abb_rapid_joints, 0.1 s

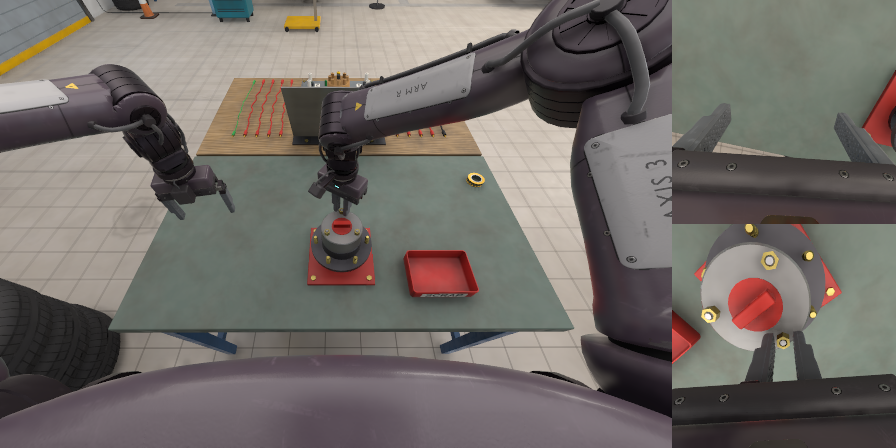R joints 116 0 -134 83 -50 31 -154, 526 -14 183, 0 -1 -100, 55 84 -1, 19. L joints 122 52 -131 99 -72 16 -38, 494 322 216, 0 0 -100, 18 -98 0, 110. Torso joints 785. Base. Head 0 55. Camera 129 2 685, 57 0 -82, 0 -100 0
T_ROB_R: MoveAbsJ [116.3,0.4,-133.5,82.8,-49.9,30.9,-153.7], vmax, fine, tool0;
T_ROB_R: g_MoveTo 19.0;
T_ROB_L: MoveAbsJ [121.9,52.4,-131.3,98.6,-72.1,16.2,-37.7], vmax, fine, tool0;
T_ROB_L: g_MoveTo 110.0;
Set_torso [784.7];
Set_base [0.0,0.0,0.0];
Set_head [-0.1,55.1];

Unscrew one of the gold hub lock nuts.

T_ROB_R: MoveAbsJ [114.0,1.9,-130.1,81.7,-54.4,28.9,-138.5], vmax, fine, tool0;
T_ROB_L: MoveAbsJ [121.9,52.4,-131.3,98.6,-72.1,16.3,-37.6], vmax, fine, tool0;
Set_base [0.0,-0.2,0.0];
Set_head [0.1,55.1];
